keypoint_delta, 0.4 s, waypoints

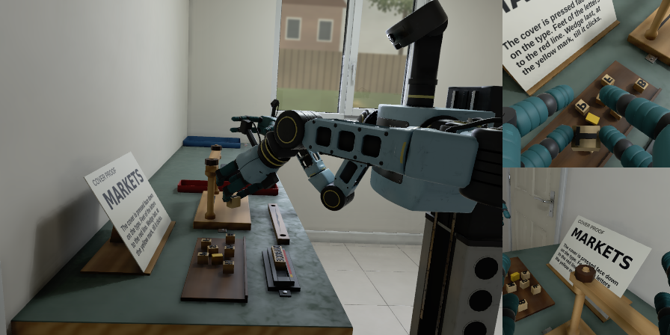R 1 120 1212, -64 7 -76, -76 -19 62, 112, tips 19 -66 131, 19 66 131, -19 66 131, -19 -66 131. L -32 199 778, -54 63 56, 72 0 70, 19, tips 19 18 131, 19 -17 131, -19 -18 131, -19 18 131. Base. Camera 403, 1 19 98, 100 -5 0

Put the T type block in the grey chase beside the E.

R500500500500500500500500501 L521561490562498526554498554t500500500i500500500m500504499r500496499 B500500500
